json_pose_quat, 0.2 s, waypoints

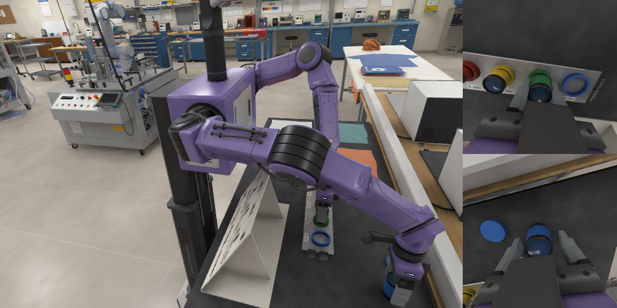R 587 -259 845, 0 0 -100, -1 -100 0, 75. L 400 -36 845, 0 0 -100, -1 -100 0, 41. Base. Camera 369 -780 1502, -31 81 -50, 95 31 -7
{"right": {"position": [0.587, -0.259, 0.845], "rotation": [0.000, -1.000, 0.005, 0.001], "gripper": 0.075}, "left": {"position": [0.400, -0.036, 0.845], "rotation": [0.000, -1.000, 0.004, 0.000], "gripper": 0.041}, "base": [0.000, 0.000, 0.000]}

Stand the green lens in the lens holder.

{"right": {"position": [0.587, -0.259, 0.838]}, "left": {"position": [0.400, -0.036, 0.843], "gripper": 0.036}}
